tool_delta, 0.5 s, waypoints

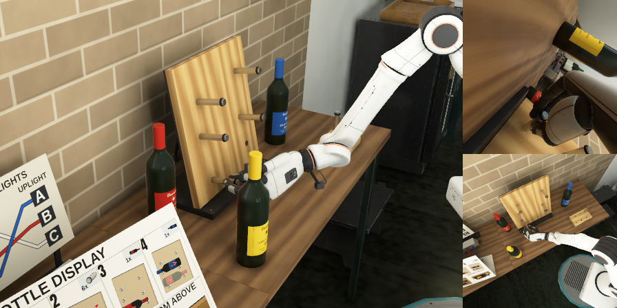R 23 813 1372, -91 19 37, -34 15 -93, 5, tips 21 54 176, 34 75 177, 8 83 178, -14 61 79, -31 59 72. Base. Camera 897, 1 47 88, 100 -2 0

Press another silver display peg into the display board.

R500500493500500500510t500492500i501509500m500507500r500499502l501499502 B500500500
